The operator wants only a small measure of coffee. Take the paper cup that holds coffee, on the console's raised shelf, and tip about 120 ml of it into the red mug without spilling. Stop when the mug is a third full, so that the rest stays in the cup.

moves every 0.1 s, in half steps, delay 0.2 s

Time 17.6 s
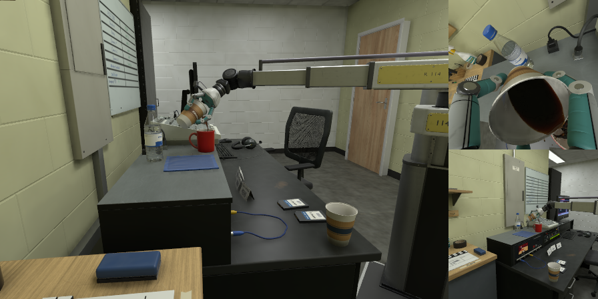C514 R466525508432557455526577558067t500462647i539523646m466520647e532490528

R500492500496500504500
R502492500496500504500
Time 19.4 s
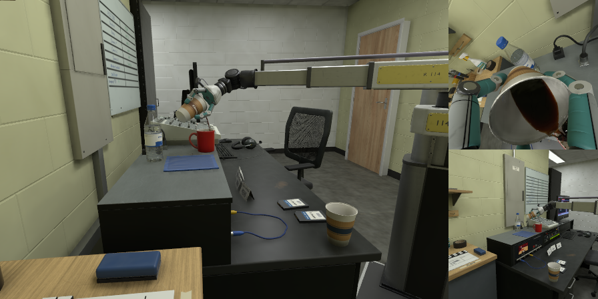C514 R466522507429552452523581554066t500462647i539523646m466520647e533490529

R502534500515500485500
R502534502515500485500
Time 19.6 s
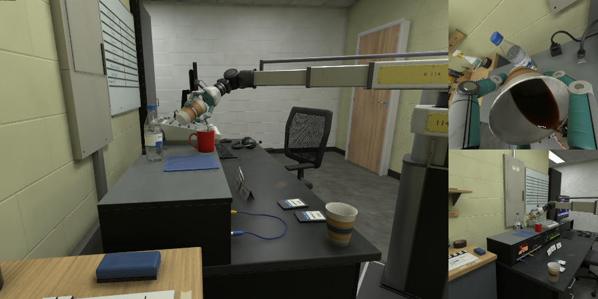C514 R466524508431557454526578557066t500462647i539523646m466520647e532490528

R502530502516500487500
R500528500514500487500
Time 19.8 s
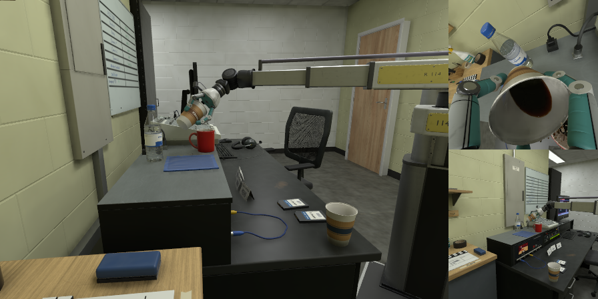C514 R466528508435563458530573562066t500462647i539523646m466520647e530490526

R500528498513500485500
R496526496514500487500
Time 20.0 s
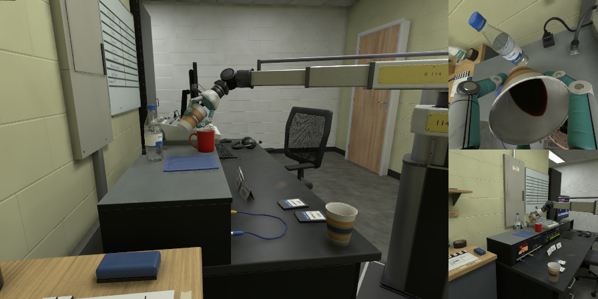C514 R467531508438568461533568566066t500462647i539523646m466520647e528490525

R494524492514500487500
R494524490514500487500
